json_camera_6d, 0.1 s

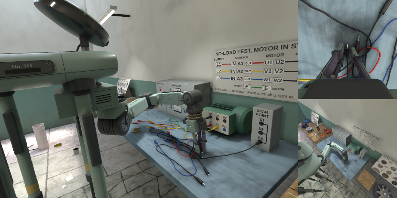R 242 235 739, 17 98 8, -86 18 -48, 18. Base. Camera 437, -8 -97 -23
{"arm": {"position": [0.242, 0.235, 0.739], "rotation": [0.491, -0.010, -0.871, -0.855, 0.184, -0.484], "gripper": 0.018}, "base": [0.000, 0.000, 0.000]}

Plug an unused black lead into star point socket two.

{"arm": {"position": [0.234, 0.233, 0.753], "rotation": [0.492, -0.007, -0.871, -0.856, 0.182, -0.484], "gripper": 0.018}, "base": [0.000, 0.000, 0.000]}
